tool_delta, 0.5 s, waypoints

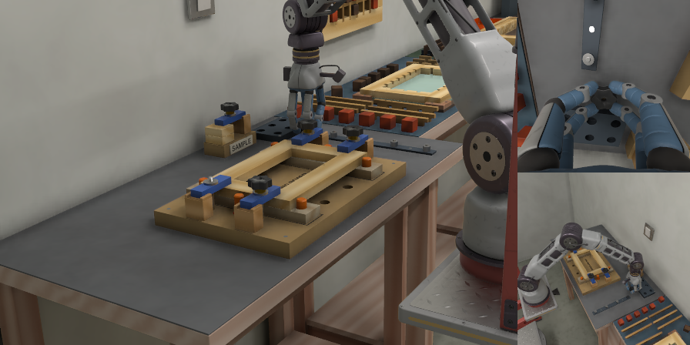R 86 528 1761, -1 100 0, -41 0 -91, 14, tips 19 -15 146, 18 15 146, -18 16 146, -18 -15 146. Base. Camera 531, -2 34 94, 100 5 0

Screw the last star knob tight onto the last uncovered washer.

R477688427500501436486t500511496i500484494m500485494r500515495 B500500500
